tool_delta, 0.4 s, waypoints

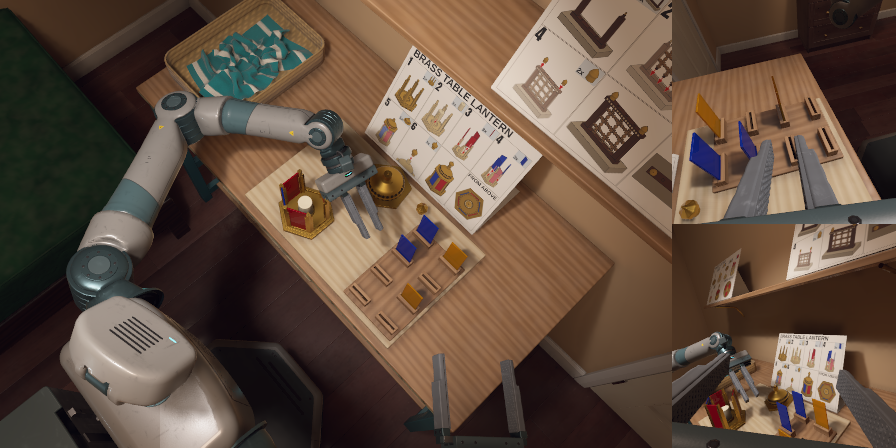R 240 968 120, 0 7 100, 93 36 -3, 128. L 84 1182 453, 42 66 -63, -83 -1 -56, 26. Base. Camera 2166, 0 93 37, 100 0 0

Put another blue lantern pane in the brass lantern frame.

R500500500 L535435547513501490500 B500500500
